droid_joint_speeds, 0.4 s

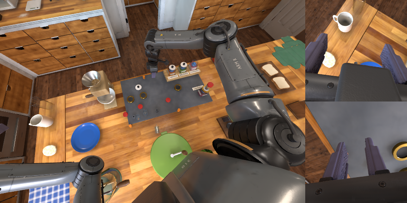R joints 92 40 -114 72 -69 8 67, 569 -341 1041, 0 0 -100, -83 55 0, 32. L joints 41 -3 32 107 0 -102 -32, 613 440 1282, 71 0 -70, 0 -100 0, 94. Torso joints 582. Base. Head -39 69. Camera 203 -35 1689, 28 -23 -93, -63 -77 0

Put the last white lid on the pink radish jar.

[-0.19, -0.53, 0.10, -0.37, 0.01, -0.01, 0.19, 0.66, 0.00, 0.00, 0.00, 0.00, 0.00, 0.00, 0.00, 0.00, 0.000, 0.000, 0.000, 0.000, 0.00, 0.00]
